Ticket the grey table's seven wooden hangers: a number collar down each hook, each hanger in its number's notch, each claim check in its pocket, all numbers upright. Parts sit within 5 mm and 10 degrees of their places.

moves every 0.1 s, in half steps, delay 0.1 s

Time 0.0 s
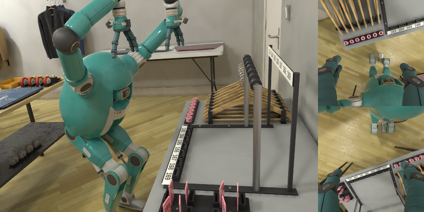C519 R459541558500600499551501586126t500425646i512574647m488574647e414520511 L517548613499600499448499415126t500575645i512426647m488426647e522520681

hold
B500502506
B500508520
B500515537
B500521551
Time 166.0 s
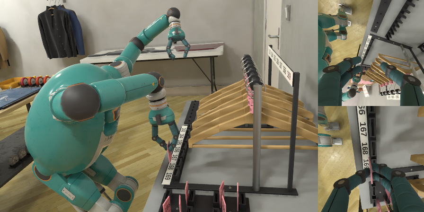C519 R498615479514599496596485477000t500491645i512507647m488507647e452549417 L522560606503584446600500506042t500530645i512471647m488471646e464549670

R528506594500500496500
R535510579500500496500
R535514553
R528514530
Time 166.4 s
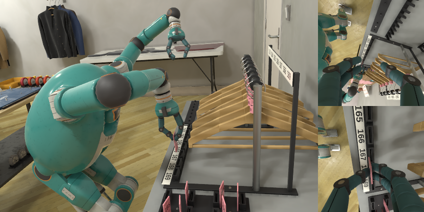C519 R505617496517599496596483477000t500491645i512507647m488507647e468549429 L522560607503584446600500506042t500530645i512471647m488471646e464549670

R517510513
hold
hold
hold
hold
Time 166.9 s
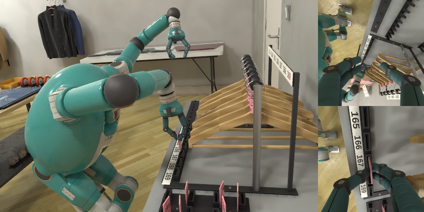C519 R507619498517599496596483477000t500491645i512507647m488507647e470550431 L522560606503584446600500505042t500530645i512471647m488471646e464549670

R501508497
R501518497501502502500
R501526497
R502530499
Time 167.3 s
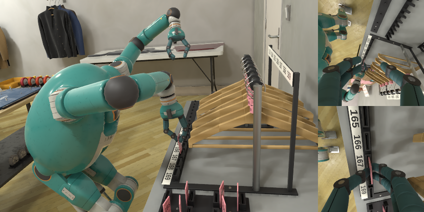C519 R507622498516599497596484476000t500491645i512507647m488507647e470552431 L522560606503584446600500506042t500530645i512471647m488471646e464549670

R502528499499500498500
R502522499
R500514500499500498500
hold
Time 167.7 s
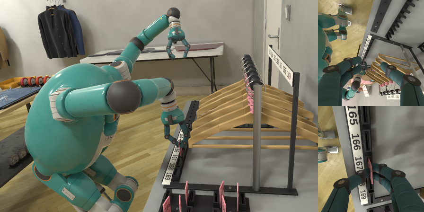C519 R508627497517598496596483476000t500491645i512507647m488507647e471554431 L522560606503584446600500506042t500530645i512471647m488471646e464549670

R500500500
hold
hold
hold
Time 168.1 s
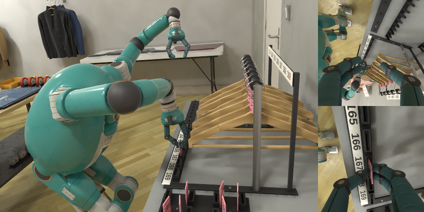C519 R508627497517598496596482476000t500491645i512507647m488507647e471554431 L522560607503584446600500506042t500530645i512471647m488471646e464549670

Rt500505498i500496498m500496498
Rt500501500i500499500m500499500
Rt500499500i500502500m500502500
Rt500497500i500503500m500503500
Rt500496500i500504500m500504500
Rt500491500i500509500m500508500
Rt500485500i500515500m500515500
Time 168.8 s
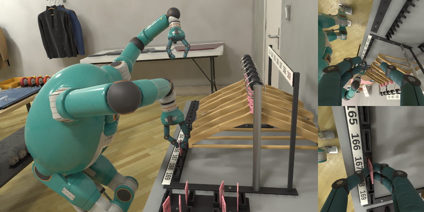C519 R508627497517598496596482476009t500486645i512512647m488512647e471554431 L522560606503584446600500506042t500530645i512471647m488471646e464549670

Rt500488500
hold
hold
hold
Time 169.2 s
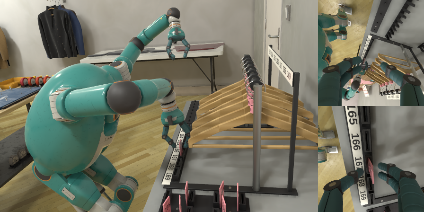C519 R508627497517598496596482476033t500474645i512524647m488525647e471554431 L522560606503584446600500506042t500530645i512471647m488471646e464549670

hold
R499488498499500498500
R495464493499500496500e489474498
R485450476499502496500e469466479
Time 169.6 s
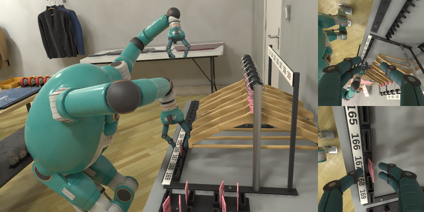C519 R507623497519598495595481477033t500474645i512525647m488525647e470552430 L522560606503584446600500505042t500530645i512471647m488471646e464549670

R467450450499504496500e443468455
R460464425499506498500
R465480406500508500500
R472496395500508500500
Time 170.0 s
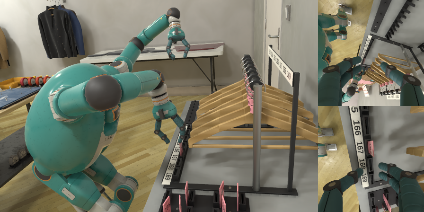C519 R500615482520598494594479473033t500474645i512525647m488525647e454548418 L522560607503584446600500506042t500530645i512471647m488471646e464549670

R477500391500508500500
R479502392498508501500
R481504392498508501500
R483506391499508498500
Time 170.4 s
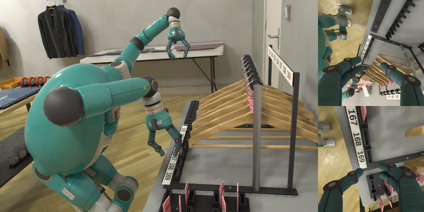C519 R495616455520598493592478466033t500474645i512525647m488525647e432551407 L522560607503584446600500506042t500530645i512471647m488471646e464549670

R483506391499510498500
R483506391498508501500
R483506391498508501500
R483506396497508499500
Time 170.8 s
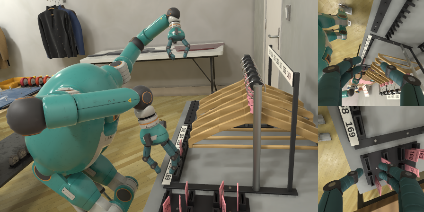C519 R492617434520598492590478461033t500474645i512525647m488525647e413552404 L522560607503584446600500506042t500530645i512471647m488471646e464549670

R484506406499508498500
R488504421500506500500
R491504441498504501500
R496502465
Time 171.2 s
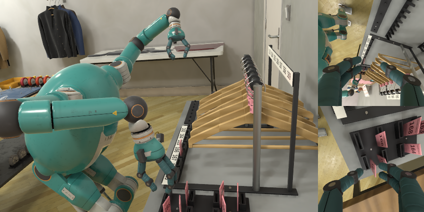C519 R490618415520597490588477457033t500474645i512525647m488525647e405552405 L522560606503584446600500506042t500530645i512471647m488471646e464549670

hold
R499500498
hold
hold
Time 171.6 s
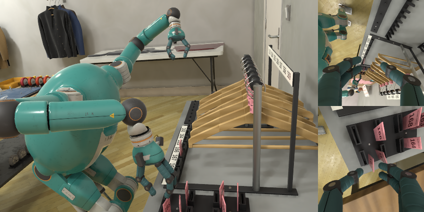C519 R489618414520597490588477457033t500474645i512525647m488525647e404552405 L522560607503584446600500506042t500530645i512471647m488471646e464549670

hold
R504516500t500503500i500495500m500495500
R507532502500498500500t500504500i500494500
R506536500t500504500m500495500
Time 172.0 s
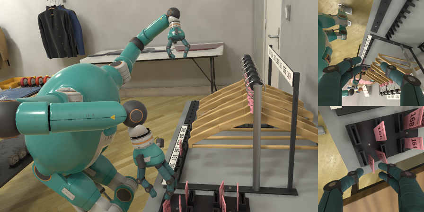C519 R490623415520597490588477458027t500477645i512520647m488521647e405553405 L522560606503584446600500506042t500530645i512471647m488471646e464549670

R506532498t500504501i500494500m500494500
R500518500t500504501i500494500m500495500
R494506502t500505500i500494500m500494500
R494502502t500506500i500494500m500494500
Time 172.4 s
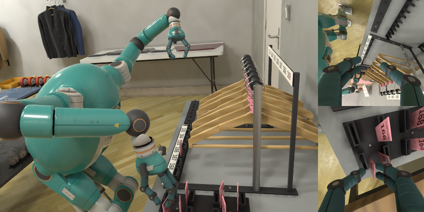C519 R490626415521597490588477458016t500482646i512514647m488515647e406553404 L522560606503584446600500505042t500530645i512471647m488471646e464549670

R498506501t500506500i500494500m500494500
R504508499t500506500i500494500m500494500
R508506497t500506500i500494500m500494500
R505504496t500506500i500494500m500494500
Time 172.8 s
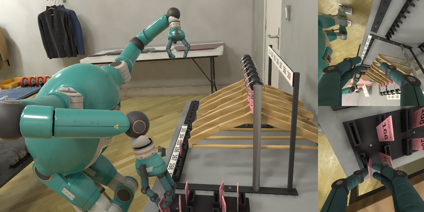C519 R491627414520597490588477458003t500488646i512508647m488509647e407554404 L522560606503584446600500506042t500530645i512471647m488471646e464549670

Rt500506500m500495500
Rt500503499i500497499m500498499
R500498500t500506496i500495497m500495497
R496476501t500510494i500491495m500492495
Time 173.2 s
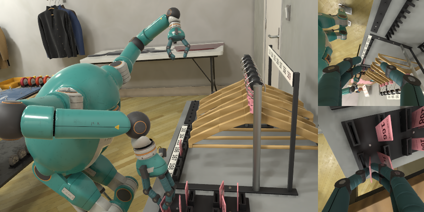C519 R491627414520597490588477458000t500490646i512506647m488508647e407554404 L522560607503584446600500506042t500530645i512471647m488471646e464549670

R494452507t500511494
R494442530501496502500t500511495m500492496
R499446556502492506500m500492497
R507464583503488508500
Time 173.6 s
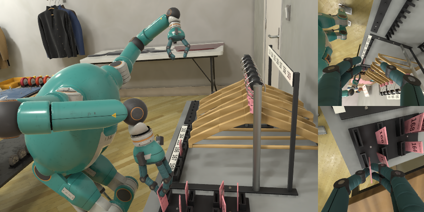C519 R490616421519598491589479461000t500491645i512506647m488507646e407552405 L522560607503584446600500506042t500530645i512471647m488471646e464549670

R511486600503484509500e558496500
R514496608504484511500e572490503
R514498612506486511500e580488509
R516500612505486507500e584492514
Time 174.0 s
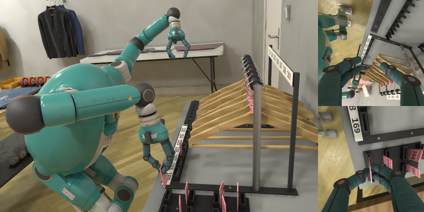C519 R492614447512599496595487472000t500491645i512506647m488507646e422551405 L522560607503584446600500506042t500530645i512471647m488471646e464549670

R517500611502488506500e590490520
R521498609501492504500e596490529
R521500609e597492537
R523500609501498497500e593490544
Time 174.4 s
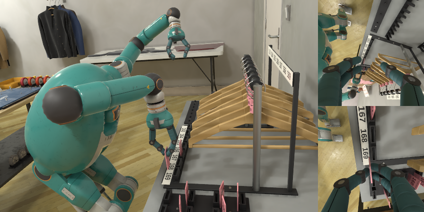C519 R496614468510599497597490477000t500491645i512506647m488507646e443549412 L522560606503584446600500506042t500530645i512471647m488471646e464549670

R525500608e592488553
R526500610500500496500e594490565
R526502610500500496500e588490570
R525500608500500496500
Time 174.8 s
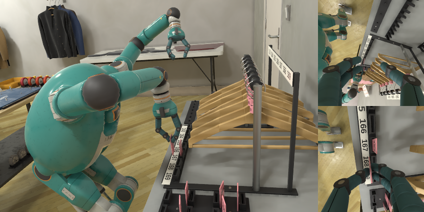C519 R502614495513599497596487477000t500491645i512506647m488507646e463546426 L522560606503584446600500506042t500530645i512471647m488471646e464549670

R525500608500500496500
R525500608500500496500
R524502606500500496500e558492594
R529508596500498496500
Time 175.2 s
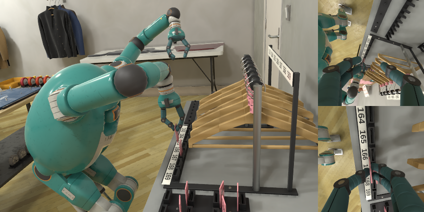C519 R507614516515599496596484477000t500491645i512506647m488507646e479545446 L522560606503584446600500506042t500530645i512471647m488471646e464549670

R532514580499498496500
R531520555
R528520530
R517512511
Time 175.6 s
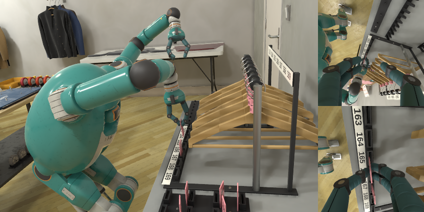C519 R513618529516599495596483478000t500491645i512506647m488507646e486548459 L522560607503584446600500506042t500530645i512471647m488471646e464549670

R505504502
hold
hold
R502508499501502502500
R504516499502504506500
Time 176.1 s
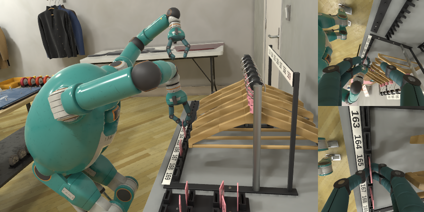C519 R514619529516599496596483477000t500491645i512506647m488507646e486549460 L522560607503584446600500506042t500530645i512471647m488471646e464549670

R504524499
R502528499
R500528500499500498500
R500524500
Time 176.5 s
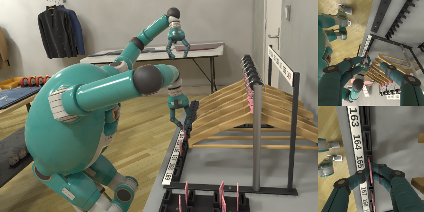C519 R514625529515599496596485476000t500491645i512506647m488507646e487552460 L522560607503584446600500506042t500530645i512471647m488471646e464549670

R502512499499500498500
hold
hold
R500500500
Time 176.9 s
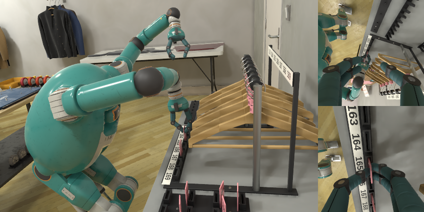C519 R514626529515599496596484476000t500490646i512507647m488507647e487553460 L522560607503584446600500506042t500530645i512471647m488471646e464549670

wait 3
Rt500506498i500494498m500495498
Rt500501500i500499500m500499500
Rt500499500i500501500m500501500
Rt500498500i500503500m500503500
Rt500496499i500504499m500504499
Rt500494500i500508500m500507500
Rt500491500i500511500m500510500
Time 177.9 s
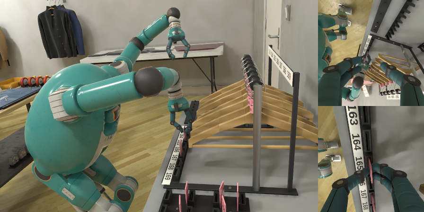C519 R514626529515599496596484476007t500487645i512511646m488511646e487553460 L522560606503584446600500506042t500530645i512471647m488471646e464549670

Ri500509500
hold
hold
R499492498
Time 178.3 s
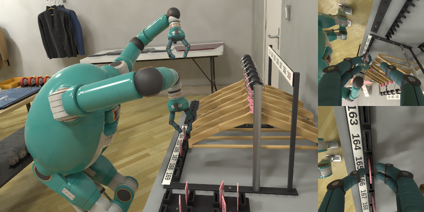C519 R514626529515599496596484476023t500480645i512519647m488519646e487553460 L522560606503584446600500506042t500530645i512471647m488471646e464549670

R496472495499500496500
R487456483
R472452459
R462458433
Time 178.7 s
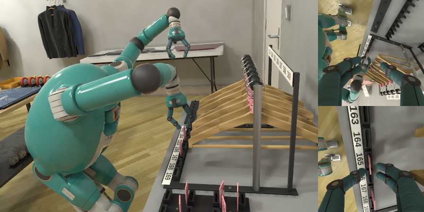C519 R510617523517598495595482476023t500480645i512520647m488519646e484548455 L522560607503584446600500505042t500530645i512471647m488471646e464549670

R461472412501500502500e452480415
R466486402501500504500e443490408
R471494398e436498408
R472498395500500504500e429502411
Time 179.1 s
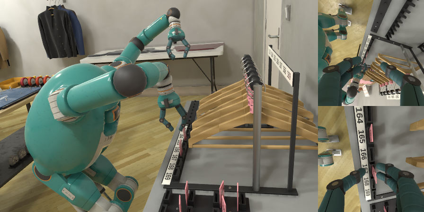C519 R503614501516599496596483476023t500480645i512520647m488519646e472546435 L522560606503584446600500506042t500530645i512471647m488471646e464549670

R474498395500500504500
R474498395500500504500
R476498396
R478500395500500504500
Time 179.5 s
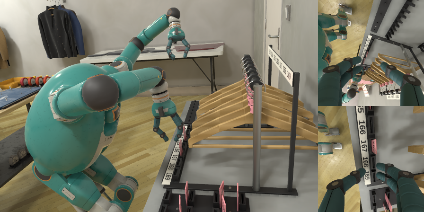C519 R499613481514599497596485476023t500480645i512520647m488519646e453548418 L522560606503584446600500506042t500530645i512471647m488471646e464549670

R480500394
R486502394
R500506396501500502500e426506472
R514510394500502504500e444506480
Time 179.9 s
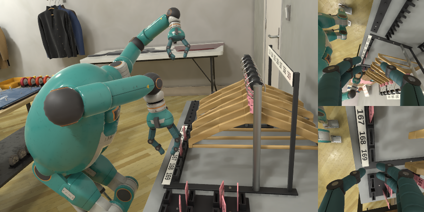C519 R497614455512599498596488476023t500480645i512520647m488519646e434550408 L522560606503584446600500506042t500530645i512471647m488471646e464549670

R528514398500500504500e469506490
R537516403500500504500
R542516416
R538516430
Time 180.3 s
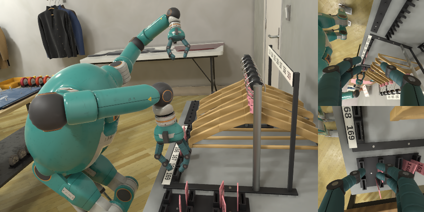C519 R504617437509600498597491476023t500480645i512520647m488519646e430552407 L522560606503584446600500506042t500530645i512471647m488471646e464549670

R528510449498500501500
R518506468
R510504486500500500500
hold
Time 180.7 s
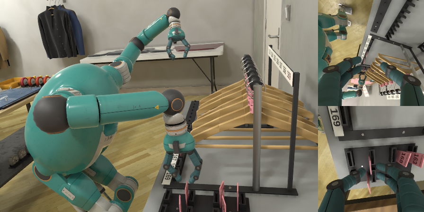C519 R508619429508600498597491476023t500480645i512520647m488519646e432553407 L522560606503584446600500506042t500530645i512471647m488471646e464549670

hold
R499512503t500502500i500498500m500498500
R499526503t500505500i500495500m500495500
R498532501500498500500
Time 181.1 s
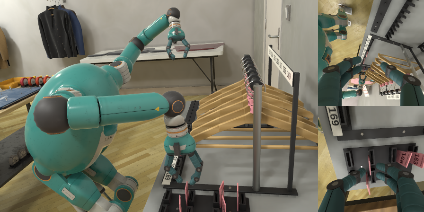C519 R508623429509600498597491476017t500482645i512517647m488517647e432554407 L522560606503584446600500506042t500530645i512471647m488471646e464549670

R500530500t500505500i500495500m500495500
R500526500t500505500i500495500m500495500
R500520500t500505500i500495500m500495500
Rt500505500i500495500m500495500
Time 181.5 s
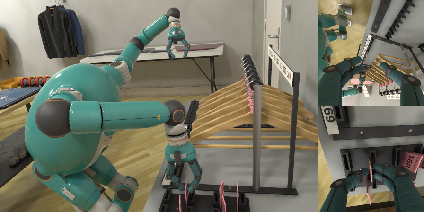C519 R508628429509600498597491476007t500487645i512512647m488512647e433556406 L522560606503584446600500506042t500530645i512471647m488471646e464549670

Rt500505500i500495500m500495500
R501500502t500505500i500495500m500495500
R501496502t500502500i500495500m500495500
R500476500t500503499i500498499m500498499
